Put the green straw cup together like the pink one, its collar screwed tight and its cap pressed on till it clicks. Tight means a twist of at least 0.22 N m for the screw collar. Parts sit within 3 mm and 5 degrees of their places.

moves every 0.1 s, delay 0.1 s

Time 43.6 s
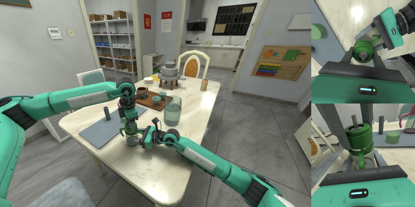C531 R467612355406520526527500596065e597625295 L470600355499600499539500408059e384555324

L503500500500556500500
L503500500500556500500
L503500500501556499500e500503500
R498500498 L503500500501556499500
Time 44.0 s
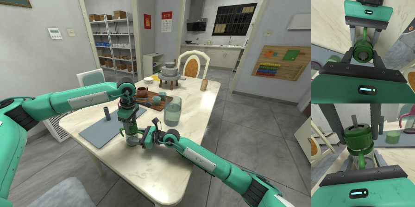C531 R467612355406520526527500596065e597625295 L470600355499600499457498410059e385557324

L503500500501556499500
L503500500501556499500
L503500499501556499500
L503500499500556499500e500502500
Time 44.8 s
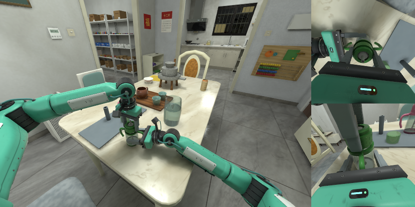C531 R467612355406521526526499596065e597625295 L470600355499600500414499551059e385559324

L502500499500530499500
L502500499500516499500
hold
hold
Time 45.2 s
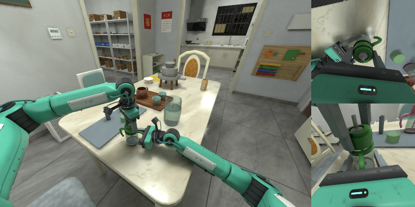C531 R467612355406521526526499596065e597625295 L470600355500600500438500579059e384560324

L502500499500500499514
hold
hold
hold
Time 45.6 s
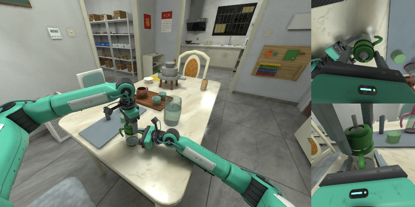C531 R467612355406521526526500596065e596625295 L470600355501600500439501579073e384560324

L500499499501498500500
L500499499501483500500e500497500
L501499499500467500500
L501499499500456500500
L501499499501450500500
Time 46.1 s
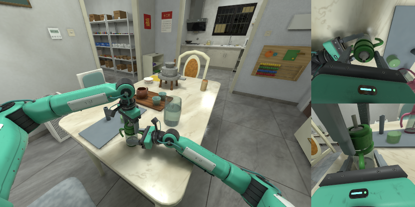C531 R467613355406521526526500596065e596625295 L470601355500600500421500561073e384560324

L500499500501448499500e501495500
L500499500501447499500
L500499500501447499500
L501499500500447499500
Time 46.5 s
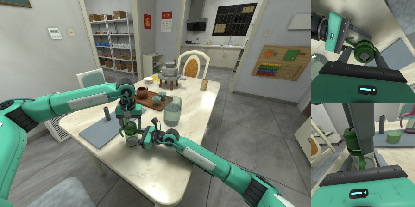C531 R467613355406521526526500597065e596625295 L470601355500600501401500488073e384558324

L500499500500447499500
L500499499501447500500e500497500
L500499499501447500500
L500499499501447499500
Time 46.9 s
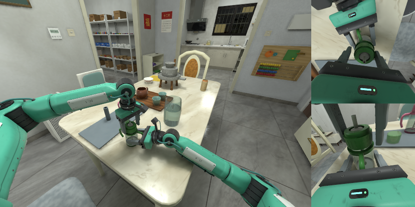C531 R467612355406521526526500596065e596625295 L470601356500600500439500420073e384558324

L500499499501447499500e501495500
L500499499500447500500
L500499499500447500500
L500499499501447499500
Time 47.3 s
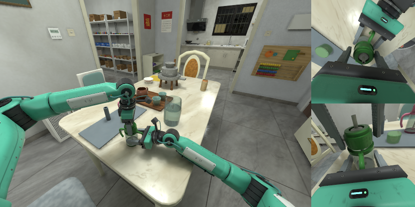C531 R467613355406521526526500597065e596625295 L470601356500600500515500401073e384556323

L500499499501447499500
L500499499501447500500e501495500
L501499499500448500500
L501499499501448499500
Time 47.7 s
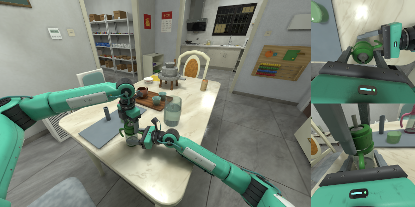C531 R467612355406521526526500596065e596625295 L470601356500600500582500442073e384555323

L500499499501447500500
L500499499500447500500e500496500
L501499499501448500500
L501499499501450500500
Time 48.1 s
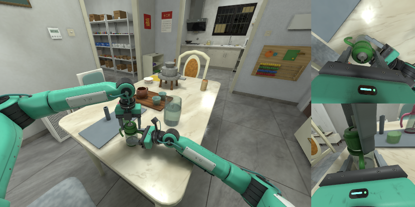C531 R467613355406521526526500597065e596625295 L470601356500600500596500527073e384553323

L501499499500460499500
L500499499500473499482
L500499499500486500500
L501499499
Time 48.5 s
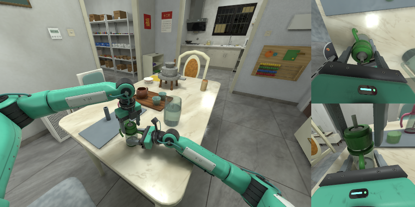C531 R467613355406521526526500596065e596625295 L470601355501600499571500570065e384553323

L502499500501500500491
hold
hold
L501499500500503500500
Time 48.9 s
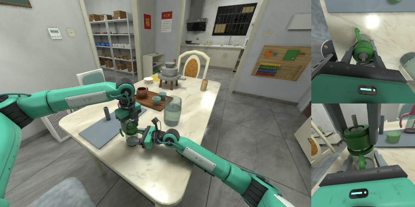C531 R467613355406521526527500596065e596625295 L470601355500600499568500573059e384553323

L501499500500517500500e502499501
L502499500500532500500
L502499500500543500500
L501500500500550500500
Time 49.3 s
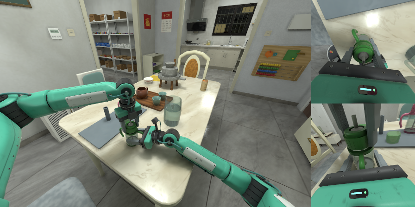C531 R467612355406521526527500596065e596625295 L470600355500600499583501555059e384552323

L501500500501552500500
L501499500501552500500e501503501
L502499500500553500500
L502499500500553500500
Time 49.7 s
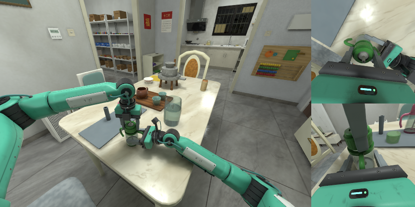C531 R467613355406520526527500596065e596625295 L470601355500600499599500484059e384554323

L502499500500552500500
L501499500500552500500e502501501
L501499500500553500500
L501499500501553500500
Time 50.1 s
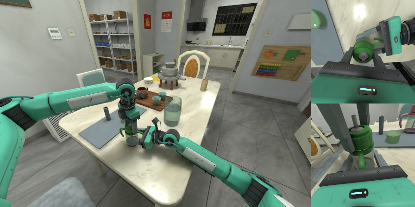C531 R467612355406520526527500596065e597625295 L470601355500600499559499420059e384555323

L502499500501552500500
L502499500501552501500
L502499500501553501500
L501500500501553500500e502501501
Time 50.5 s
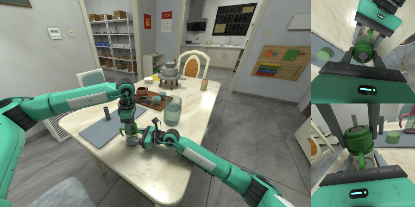C531 R467612355406520526527500596065e597625295 L470601355500600499486499401059e384557323

L501500501501552500500
L502499501501552500500
L502499500501553500500
L502499500501553499500
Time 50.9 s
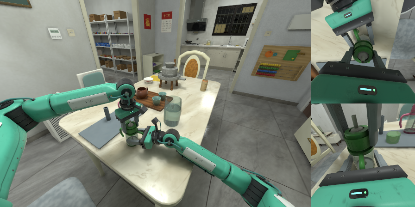C531 R467613355406521526527500596065e597625295 L470601355499600499421499439059e384558324

L502499500500552499500
L502499500500549499500
L502499500501539499500e501499500
L502499500501527499500
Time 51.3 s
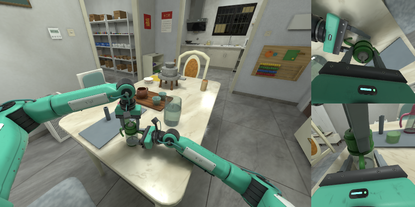C531 R467613355406521526527500596065e596625295 L470601355499600499400499509059e384560324

L502499500500515499500
hold
hold
L502499499501514499500
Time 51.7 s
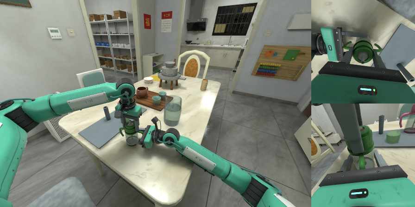C531 R467612355406521526527500596065e596625296 L470601355499600500406499533059e384558324

L502499499500529499500
L502499500500538499500
L502499500500540499500
L502499499500532500500
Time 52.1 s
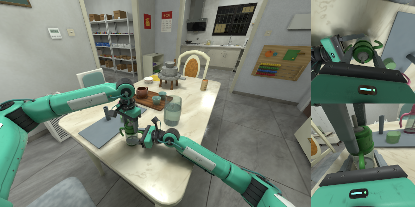C531 R467612355406521526527500596065e596625295 L470601355500600500428500569059e384560324

L502499499500522500500
L502499499500512500500
hold
hold
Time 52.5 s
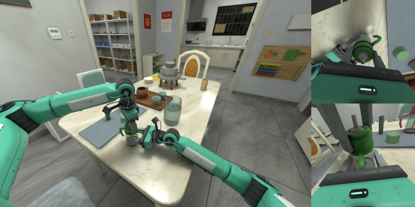C531 R467612355406520526527500596065e596625295 L470601355500600500448500586059e384560324

L501499500500501500513
hold
L501499499
hold
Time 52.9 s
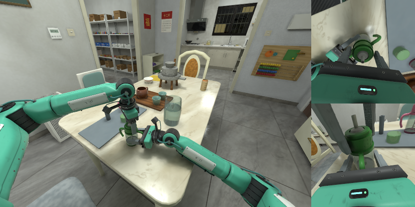C531 R467612355406521526526500596065e596625296 L470601356500600500449500586072e384560324

L501499499500498500500
L501500499501484499500
L500500499501468499500e499496499
L500499499500457500500
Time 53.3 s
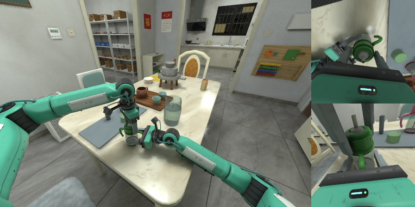C531 R467612355406521526526500596065e596625296 L470601355501600500430500571072e384559323

L500498499500452500500
L500499499501449500500
L500499499501448499500
L500499499501449499500
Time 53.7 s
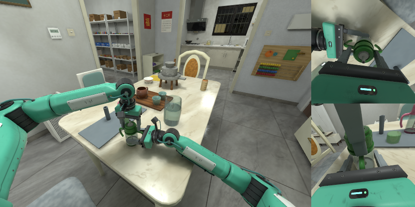C531 R467612355406521526526500596065e596625296 L470601355500600500401500513072e384559324

L500499499501449500500e502496501
L501499499500448500500
L501499499501448499500
L500500499501449499500
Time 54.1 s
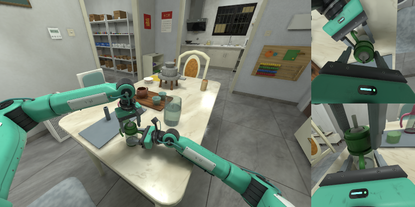C531 R467612355406521526526500596065e596625295 L470601355500600500420500440072e384558324

L500499499501449499500e501495500
L501499499500449499500
L500499499500449500500
L500499499501449500500
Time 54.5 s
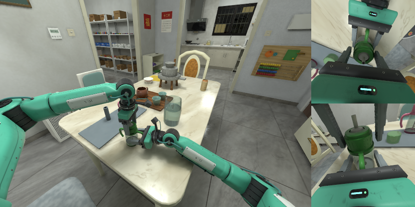C531 R467612355406521526526500596065e596625295 L470601355500600500485500401072e384557323

L501498499501451500500
L501499499501462499500
L500499499501475500482
L500499499500487500500e500497500
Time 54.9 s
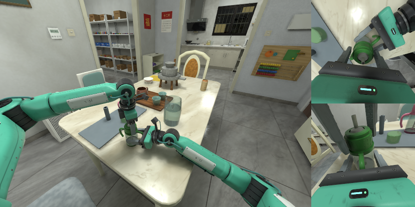C531 R467612355406521526526500596065e596625295 L470601355500600500547500412072e384556323

hold
L501499499500499500492
L501499499500503500500
L501499499500517500500
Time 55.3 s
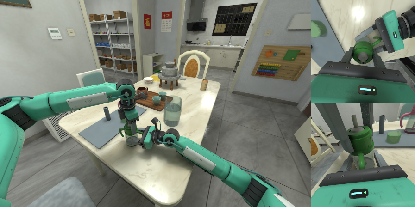C531 R467612355406521526526500597065e596625295 L470601355499600500553500415059e384556323

L501499499500533500500
L501499499500545500500
L500499500500551500500
L500499500500553501500
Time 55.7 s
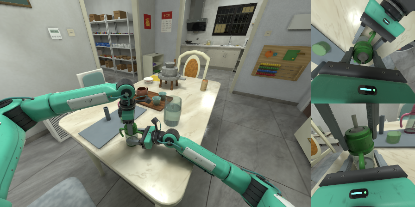C531 R467612355406521526526500596065e596625295 L470601355500600500502500400059e384557323

L500499500500553501500e501502501
L501499500501553500500
L501500501501553500500
L501500501501554500500
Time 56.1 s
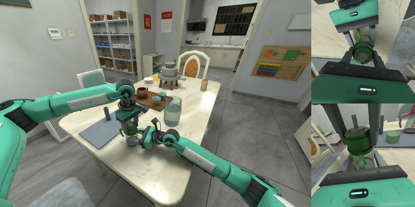C531 R467613355406521527528499596065e596625295 L470602355500600499431499428060e384558324

L502500500501555500500e500501500
L501499500501554500500
L502499500500552500504
L503499500500541499490
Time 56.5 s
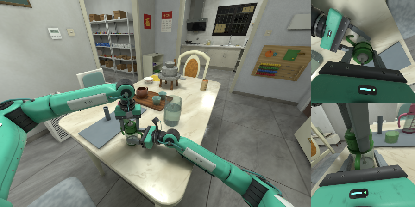C531 R467612355406520527528501596065e597625295 L470601355499600500400499508059e384559324

L502499500500528499500
L502499499500516500500
L502499499500507500500
hold
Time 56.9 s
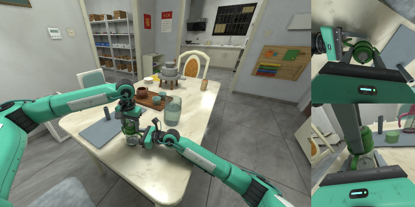C531 R467612355406520527528500596065e597625295 L470601355500600500405500532060e384560323

hold
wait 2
L502499499500502499511
hold
hold
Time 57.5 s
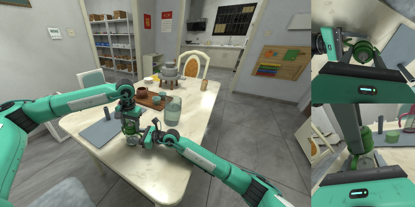C531 R467612355406521526527500596064e597625295 L470601356500600500406500534070e384560323

hold
L501493499501500500508
L500481499
L500469499501496499500
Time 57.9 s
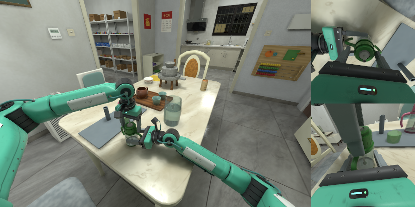C531 R467612354406521526526500597064e596625295 L470599355501600501406500534078e384559323

L500462500501491498500
L497464505502481495500e495483495
L490473514504469490500
L483486520504461487500
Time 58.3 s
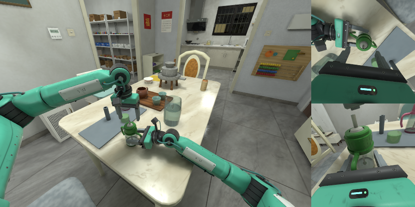C531 R467613354406521526526500597064e596625295 L469585357506600504401506513078e383553322

L481498522503458486500
L482504522502457485500
L484507520501456484500
L486508518499456483500e480509482
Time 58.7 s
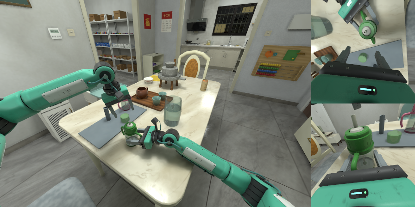C531 R467613354406521526526500597064e596625295 L461584367521596516416526453078e373556315

L486508517498457482500
L486508516497458482500
L486509515496458481500
L486510514495458480500
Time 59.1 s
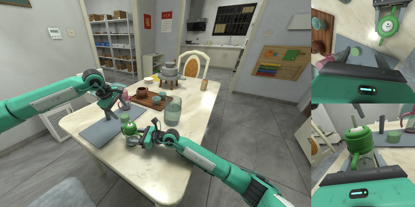C531 R467613355406521526526500596064e596625295 L454588375532590529471539412078e365560307

L485511514494459479500
L485514515494460479500
L487518517494460478500e491508488
L491522518494462478500
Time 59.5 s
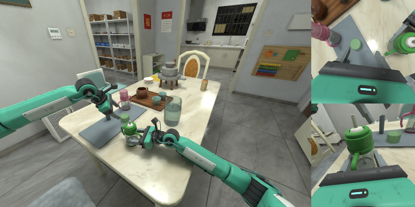C531 R467613355406521526526500596064e597625295 L447594382537583542539528412078e359565300

L496525519494465479500
L500523516495472482500
L503516511497481488500
L503508505499489493500
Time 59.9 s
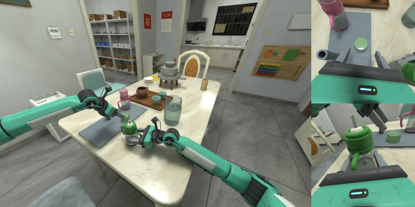C531 R467612355406521526526500596064e597625295 L445604390537576553580503440078e358569298

L503503501
hold
hold
hold
L503508506
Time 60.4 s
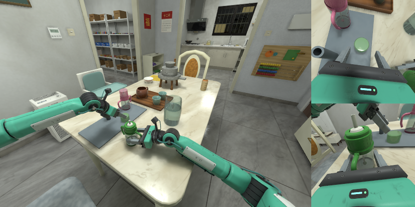C531 R467612355406521526526500596064e597625296 L446606391537575555583500445078e358570298

L506518514
L508523518
L509522516
L508516512
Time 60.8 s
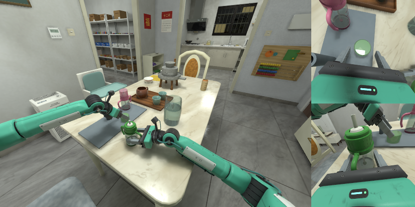C531 R467612355406521526526500596064e597625296 L448613397537575555583500445078e361573302

L506511507
L503504503
hold
hold
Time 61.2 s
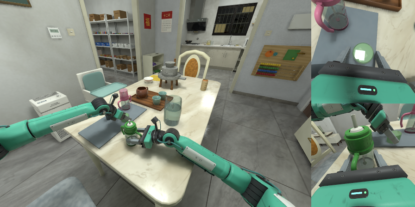C531 R467612354406521526526500596064e596625295 L450618401537575555583500445078e364576305

L501498499500500500467
hold
hold
hold
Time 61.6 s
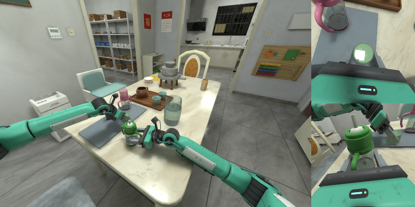C531 R467612355406521526526500596064e596625296 L450618401537575555583500445058e365576305

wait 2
L500489499
L501477498
L504464492501501501500e499485501
L507457484501502501500
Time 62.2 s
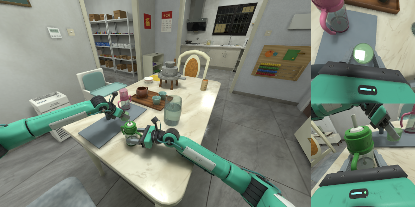C531 R467612354406521526526500597064e597625295 L450614401537575555583500445058e364574305

L511454474501503501500
L516457465500503501500
L519459459500504500500
L521463456500505500500
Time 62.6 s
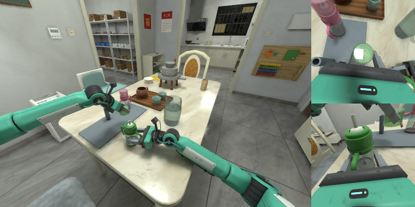C531 R467612355406521526526500597064e596625295 L456593388538575554581502441058e362566303

L522465455500506500500
L523468455499506500500e500485500
L522474456499505499500
L521483459499505499500
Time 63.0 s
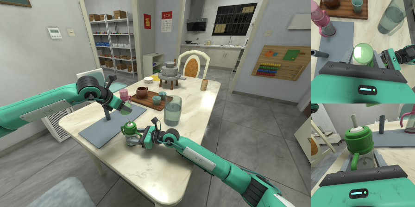C531 R467613355406521526526500597064e596625295 L465580369542575551576501435058e361561302

L516500469499504499500
L511514480499503500500
L506519490
L503515496
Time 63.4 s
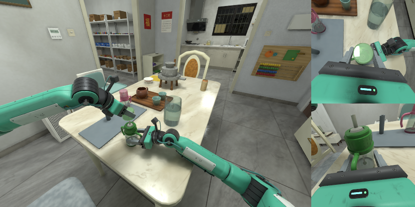C531 R467613355406521526526500596064e596625295 L471580358545575548572500431058e361562303

L501508498
hold
hold
hold
